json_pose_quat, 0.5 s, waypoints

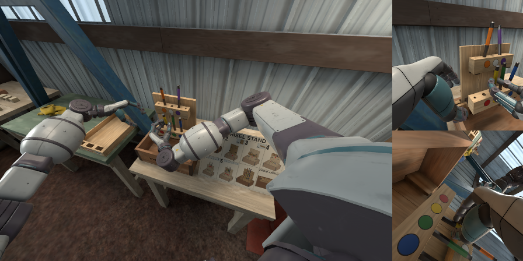R 695 -197 238, 68 -72 13, 73 68 -7, 19, tips 22 38 154, 30 77 155, 5 78 154. L 809 -78 259, -30 -56 -77, -53 77 -36, 69, tips 21 -13 153, 30 -102 154, 6 -103 154. Base. Head -32 44. Camera 121 -44 735, 61 -38 -69, -53 -85 0
{"right": {"position": [0.695, -0.197, 0.238], "rotation": [0.679, 0.238, 0.614, -0.324], "gripper": 0.019, "thumb": [0.022, 0.038, 0.154], "index": [0.030, 0.077, 0.155], "middle": [0.005, 0.078, 0.154]}, "left": {"position": [0.809, -0.078, 0.259], "rotation": [0.224, 0.228, -0.914, 0.251], "gripper": 0.069, "thumb": [0.021, -0.013, 0.153], "index": [0.030, -0.102, 0.154], "middle": [0.006, -0.103, 0.154]}, "base": [0.000, 0.000, 0.000], "head": [-0.560, 0.766]}

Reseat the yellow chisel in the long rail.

{"right": {"position": [0.697, -0.198, 0.241], "rotation": [0.679, 0.238, 0.615, -0.323], "gripper": 0.011, "thumb": [0.022, 0.043, 0.154], "index": [0.030, 0.073, 0.155], "middle": [0.005, 0.074, 0.154]}, "left": {"position": [0.810, -0.077, 0.259]}}
